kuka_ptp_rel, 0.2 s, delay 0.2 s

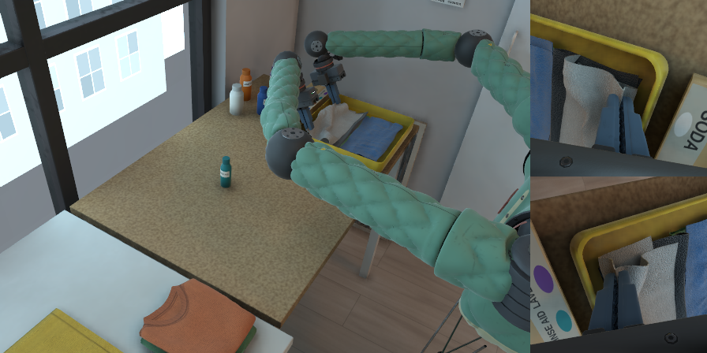R joints 93 58 -99 83 104 -110 -64, 764 -516 821, -48 -1 -87, -87 0 48, 2. L joints 88 -8 -91 56 114 -100 -24, 764 -309 820, -48 0 -88, 88 1 -48, 2. Torso joints 503. Base. Camera 225 941 1661, 38 -69 -62, -85 -52 6

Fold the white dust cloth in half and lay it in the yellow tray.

R: PTP_REL {A1 -0.16, A2 0.02, A3 0.17, A4 0.02, A5 -0.09, A6 -0.01, A7 0.02}
R: GRIP(0.0)
L: PTP_REL {A1 -0.12, A2 -0.13, A3 0.07, A4 -0.37, A5 0.21, A6 -0.37, A7 -0.14}
L: GRIP(0.0)
SET_torso({t1 0.8})
